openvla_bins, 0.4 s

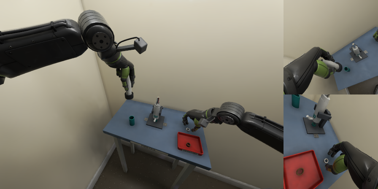R 267 177 529, 0 82 57, -39 -52 76, 32, tips 15 23 124, 24 71 125, 6 71 125, -10 40 66, -21 39 59. L -58 -37 408, 0 82 57, -29 54 -79, 16, tips 15 -30 124, 24 -61 126, 6 -61 125, -10 -43 56, -22 -42 50. Base. Camera 486, 0 -82 -57

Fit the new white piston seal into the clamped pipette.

129 134 133 128 128 128 86 128 128 128 128 128 128 128 128 128 128 128 128 128 128 128 128 128 128 128 128 128 3 128 128 128 128 128 128 128 128 128 128 128 128 128 128 128 128 128 128
